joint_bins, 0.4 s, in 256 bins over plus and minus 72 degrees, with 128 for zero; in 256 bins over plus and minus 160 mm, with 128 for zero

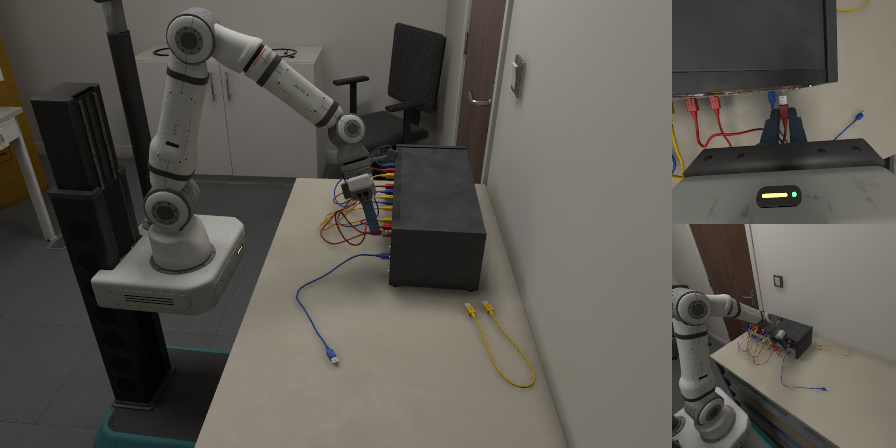R joints -6 11 118 -36 39 28, 552 -27 122, 32 -33 -89, 1 -93 36, 12. Torso joints 370. Base. Camera 629 -1067 745, -13 85 -51, 99 15 -1

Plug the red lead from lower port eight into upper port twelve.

128 128 128 128 128 128 1 128 128 128 128
